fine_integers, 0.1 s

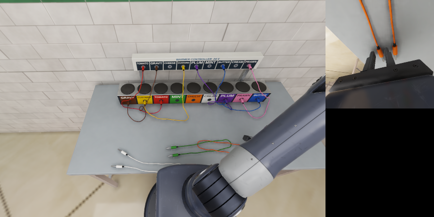R 266 -354 801, -2 -22 -97, 100 -7 0, 28. Base. Head 0 55. Camera 13 152 1572, 57 0 -82, 0 -100 0
26639,-35391,80131,21783,20290,-2469,2816,0,0,0,14,9587

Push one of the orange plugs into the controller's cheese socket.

26667,-35427,79288,21766,20289,-2465,2816,10,0,0,20,9588
